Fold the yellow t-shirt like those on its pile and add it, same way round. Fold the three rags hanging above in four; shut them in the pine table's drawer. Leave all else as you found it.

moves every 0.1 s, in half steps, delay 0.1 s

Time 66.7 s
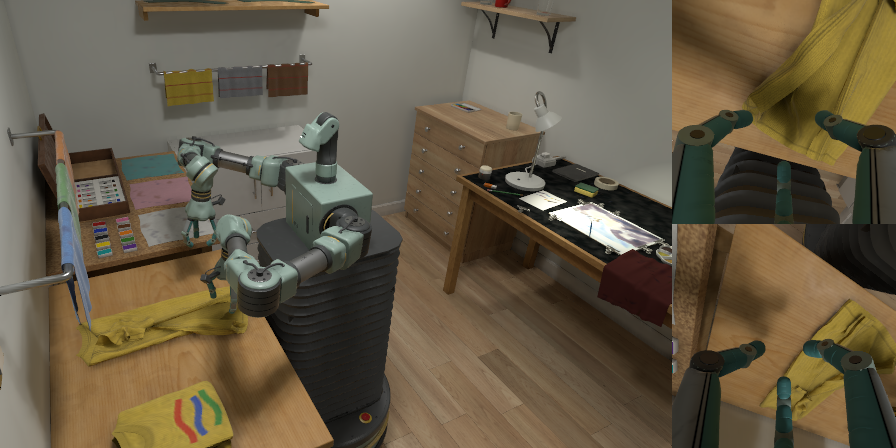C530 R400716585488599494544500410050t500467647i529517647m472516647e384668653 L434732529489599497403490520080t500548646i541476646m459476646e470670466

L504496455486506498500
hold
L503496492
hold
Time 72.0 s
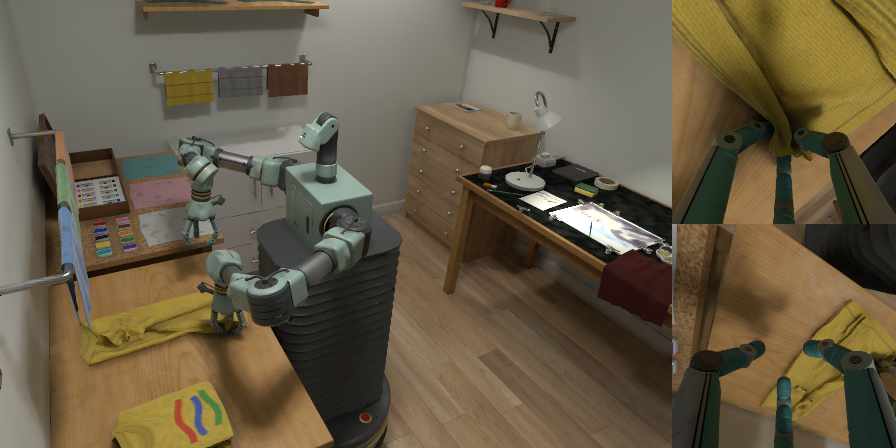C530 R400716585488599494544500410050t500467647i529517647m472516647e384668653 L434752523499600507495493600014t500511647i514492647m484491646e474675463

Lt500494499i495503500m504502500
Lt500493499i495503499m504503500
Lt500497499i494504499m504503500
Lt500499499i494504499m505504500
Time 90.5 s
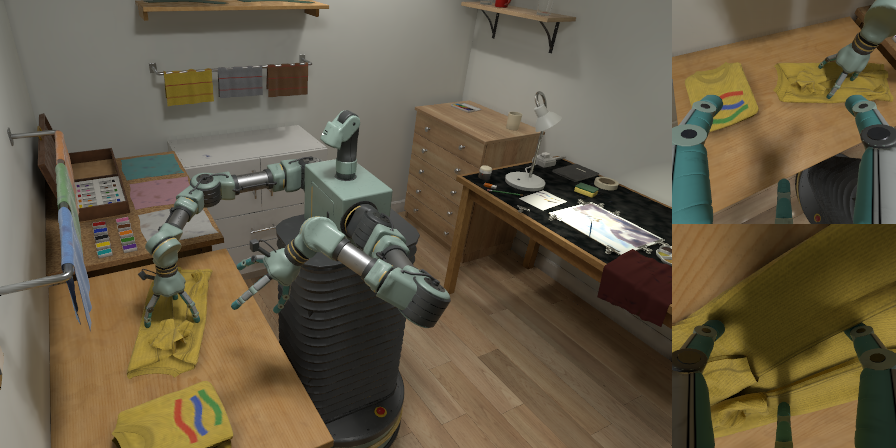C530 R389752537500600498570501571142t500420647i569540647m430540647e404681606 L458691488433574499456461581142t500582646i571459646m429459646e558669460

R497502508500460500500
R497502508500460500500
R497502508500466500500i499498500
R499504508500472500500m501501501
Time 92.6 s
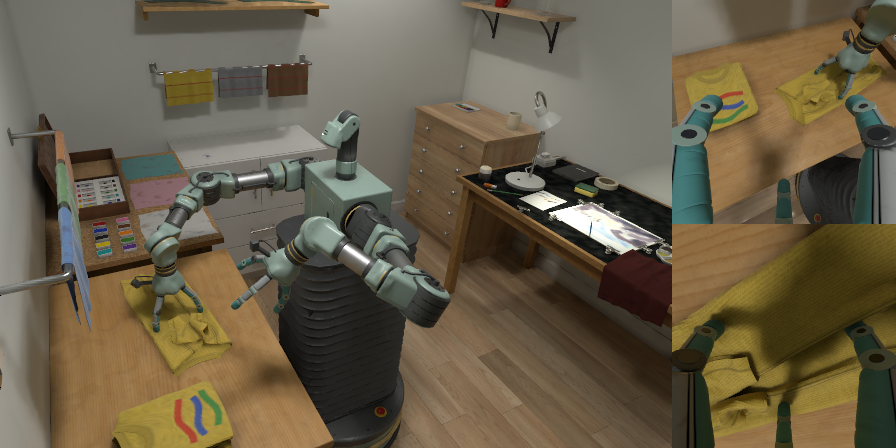C530 R388752538501600498526501596142t500420647i570541647m431540647e405679606 L458691488433574499456461581142t500582646i571459646m429459646e558669460

R504504501500456500500
R502502501500456500500
R502502501498458499500m501501500
R502502501498458499500
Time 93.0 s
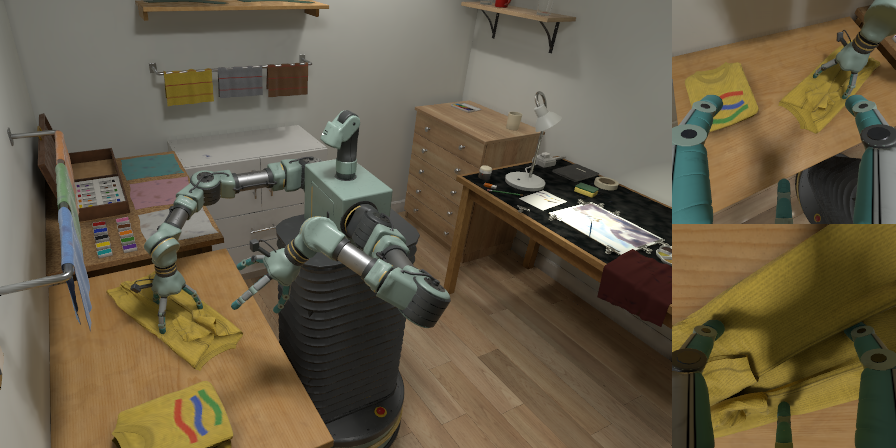C530 R389752537501600499504501600142t500420646i569540647m431540647e405678606 L458691488433574499456461581142t500582646i571459646m429459646e558669460

R502504501500458500500
R502504501500456500500
R504502501500456500500m501501501
R504502501500456500500
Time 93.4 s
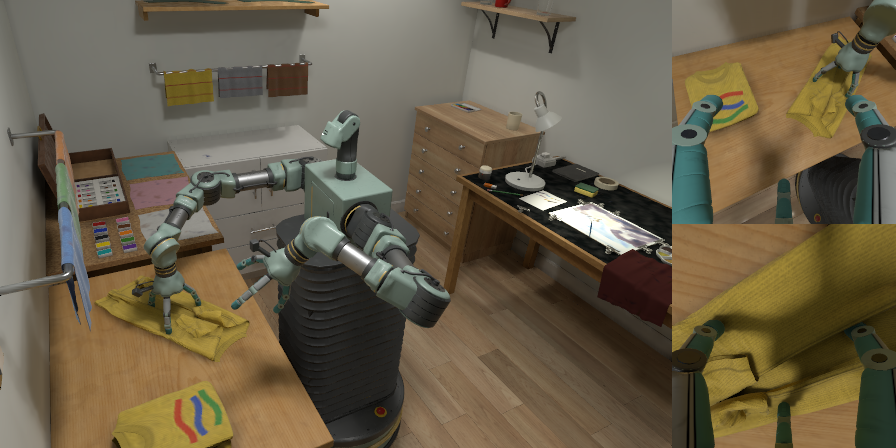C530 R389752537502600499481502598142t500420647i570540646m431540646e405678605 L458691488433574499456461581142t500582646i571459646m429459646e558669460

R504502501500458500500i499498501m501501501
R504502501500458500500
R506502502500456500500i499498500
R509502505500456500500t500500501
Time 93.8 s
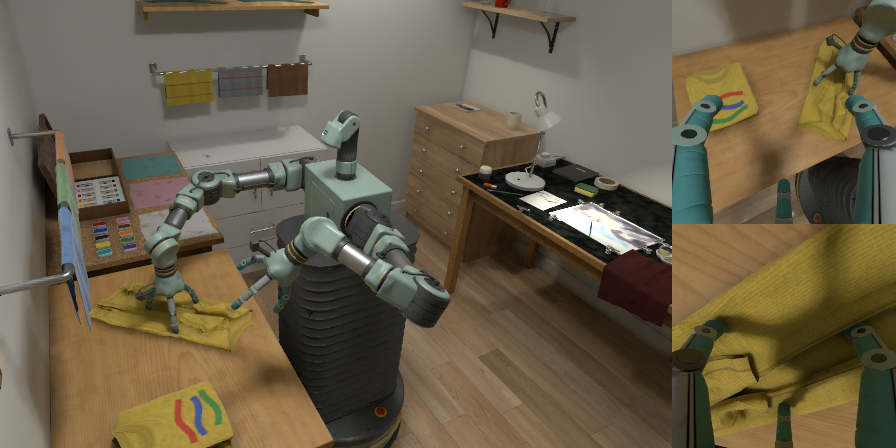C530 R389752537502600499457501590142t500420647i569540647m430540647e406677604 L458691488433574499456461581142t500582646i571459646m429459646e558669460

R513502506500456500500i500498500
R516502508500458500500
R520504509500458500500
R524502510500456500500t500501500
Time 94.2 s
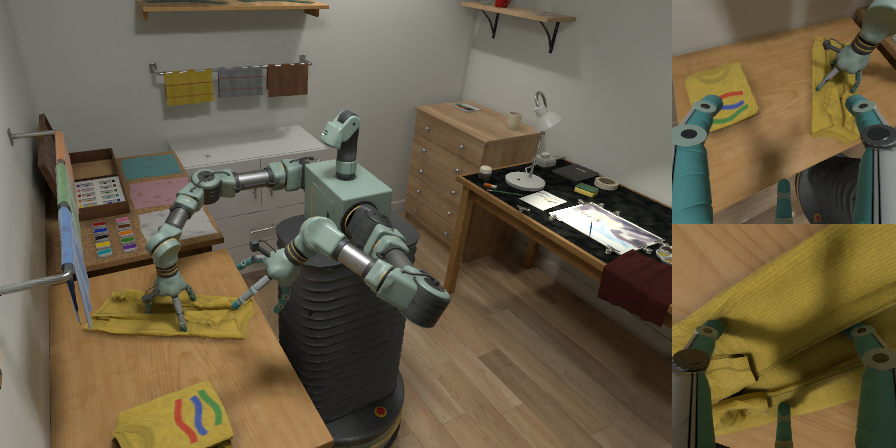C530 R391752537502600500440501580142t500420647i569539646m431540647e405676605 L458691488433574499456461581142t500582646i571459646m429459646e558669460

R525502513500456500500
R527502513500456500500m501501500
R529502516500458500500m501501499
R530502516500458500500t500500499i500500501
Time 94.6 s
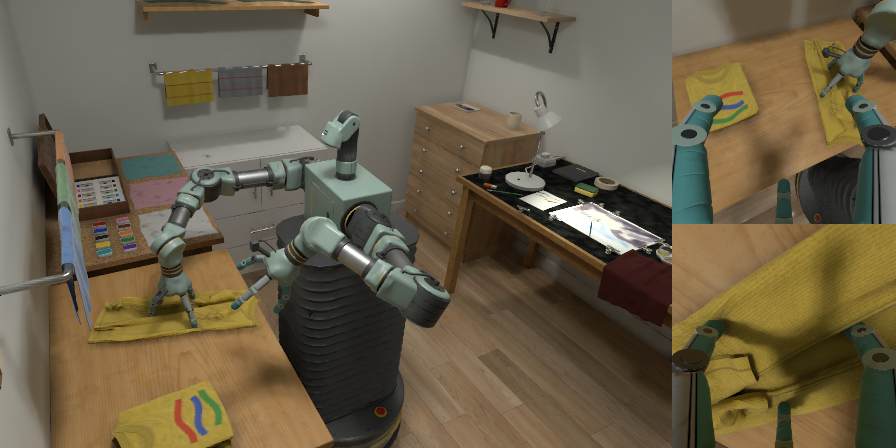C530 R394752538502600500424501564142t500420647i569539646m431540647e405675606 L458691488433574499456461581142t500582646i571459646m429459646e558669460

R532502517500464500500
R533502515500474500500
R531502514500484500500i498499501m499500500
R527502513
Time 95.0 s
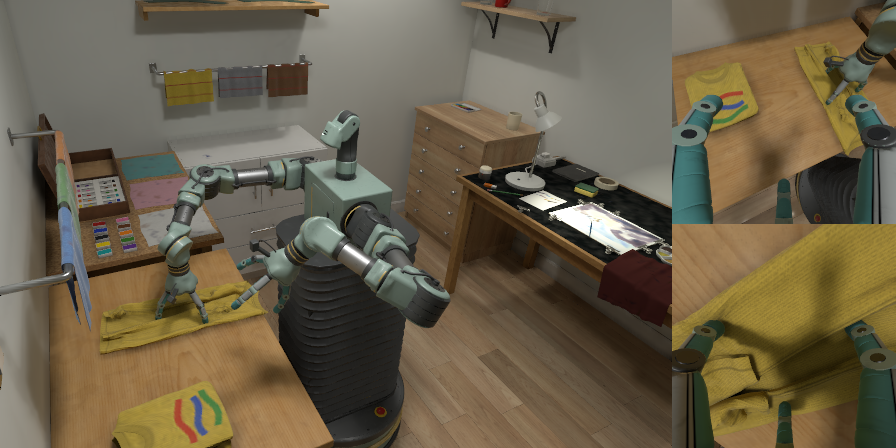C530 R399752540502600500413501550142t500420646i571540647m432541646e404674608 L458691488433574499456461581142t500582646i571459646m429459646e558669460

R520502511
Ri497498500m499499500
hold
hold
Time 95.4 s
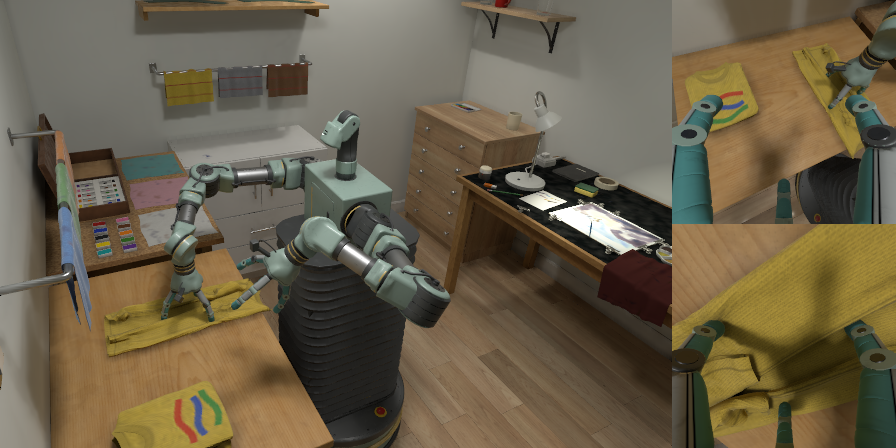C530 R401752541501600500412501547142t500420646i569540646m431541646e403673609 L458691488433574499456461581142t500582646i571459646m429459646e558669460

Ri498499501m499499500
hold
R503500505m499498500
R508502507t500499501
R514502509i499499501m500499501
R519502513
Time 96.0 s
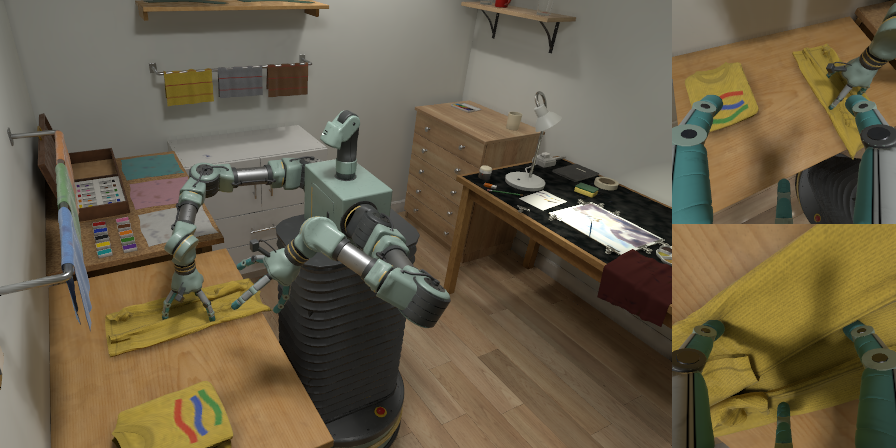C530 R402752542502600500412501547142t500420647i569540646m430540646e403673610 L458691488433574499456461581142t500582646i571459646m429459646e558669460

R523502514
R525502514
R525502514
R520502511
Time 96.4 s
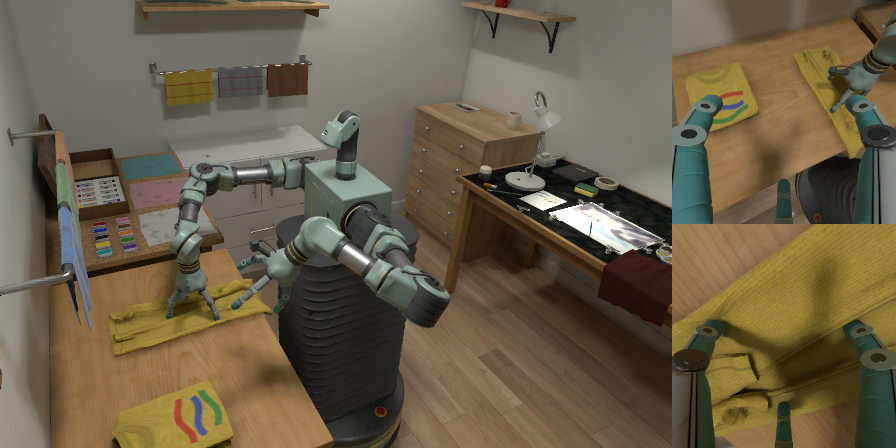C530 R405752543502600500412501547142t500419647i569540647m431540647e403673611 L458691488433574499456461581142t500582646i571459646m429459646e558669460

R514502509
Rt500501500
hold
Rt500501499
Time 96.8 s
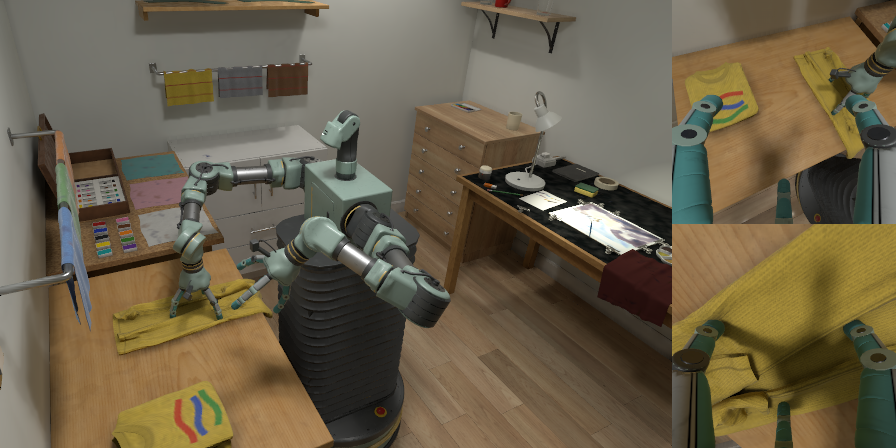C530 R407752544502600500412501547142t500420646i569540647m431540647e403673612 L458691488433574499456461581142t500582646i571459646m429459646e558669460

Rm500500499
hold
R503490503i498499501
R501472503
R501448504497504501500
R501426504494508504500t500500501i500501500
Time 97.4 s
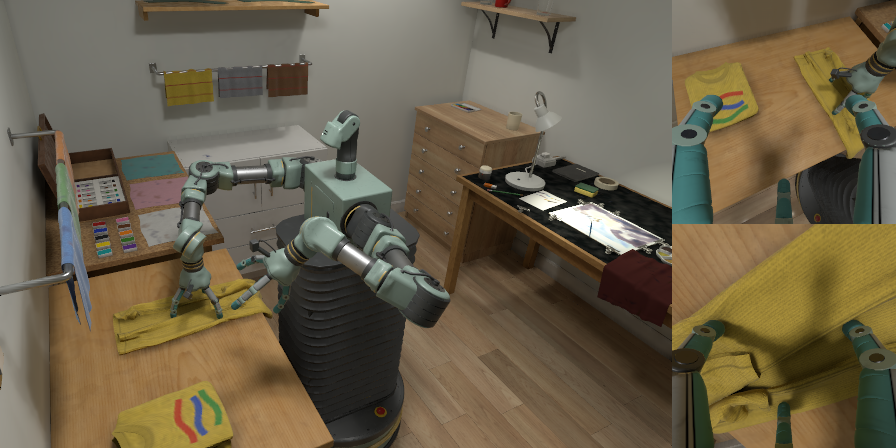C530 R407749544502600500412501548142t500420646i568539647m431540646e403671612 L458691488433574499456461581142t500582646i571459646m429459646e558669460

R501416511491516510500i501501499
R501416517484522516500
R499418527480528521500
R496418537480532523500
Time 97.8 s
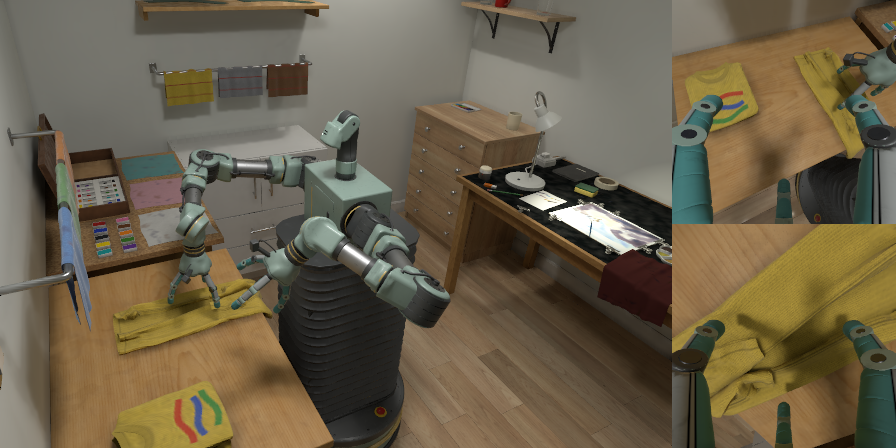C530 R406736546494600494417499556142t500420647i569540647m431540646e402662618 L458691488433574499456461581142t500582646i571459646m429459646e558669460

R496422539480530521500
R494432536484526518500
R498452527489518513500
R499472516
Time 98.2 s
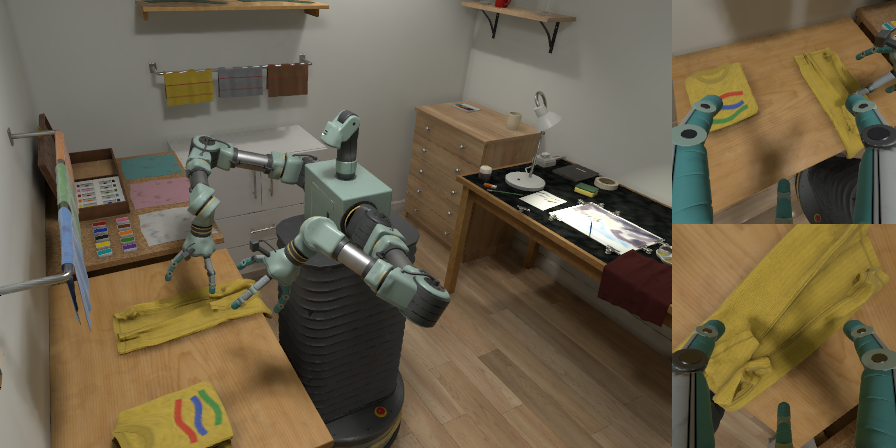C530 R405725551482597486427496568142t500420647i569540647m431540646e401655627 L458691489433574499456461581142t500582646i571459646m429459646e558669460

hold
hold
hold
hold
B496500500
